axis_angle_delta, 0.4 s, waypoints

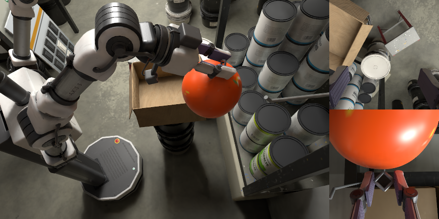R 572 -523 1762, 74 -39 -55, 46 89 -2, 29. L 564 247 1576, 0 0 -100, 0 100 0, 96. Camera 350 -704 2125, 17 41 -89, 83 -55 -10

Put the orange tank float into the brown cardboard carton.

right position: 4.1 11.5 -9.3; rotation: 0.52 0.80 0.29 8.7; gripper: 2.1
left position: 0.0 0.0 0.0; rotation: -0.56 -0.83 -0.01 0.1
